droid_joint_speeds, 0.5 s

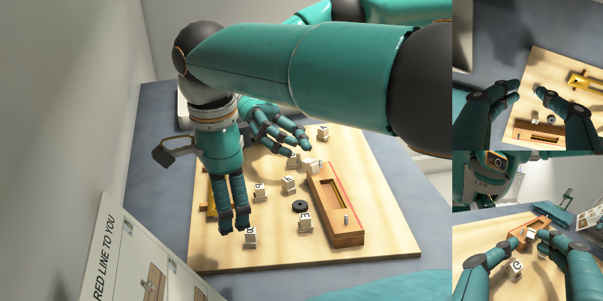R joints 99 56 -83 63 -14 95 136, 490 -110 71, -61 75 -26, 64 66 39, 27, tips 0 -23 146, 12 22 147, -12 22 147. L joints 133 53 -99 81 -68 81 -18, 586 123 102, 0 0 -100, 35 -93 0, 24, tips 0 21 146, 12 -20 146, -12 -20 146. Torso joints 365. Base. Camera 485 659 526, 15 -85 -51, -99 -10 -11

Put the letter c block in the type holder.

[-0.04, 0.06, 0.00, 0.23, 0.01, -0.23, 0.05, 0.78, 0.000, 0.000, 0.000, 0.000, 0.000, 0.000, 0.000, 0.000, 0.000, 0.00, 0.00, 0.00, 0.00, 0.00, 0.00, 0.00, 0.81, 0.000, 0.000, 0.000, 0.000, 0.000, 0.000, 0.000, 0.000, 0.000, 0.000, 0.000, 0.000, 0.000]
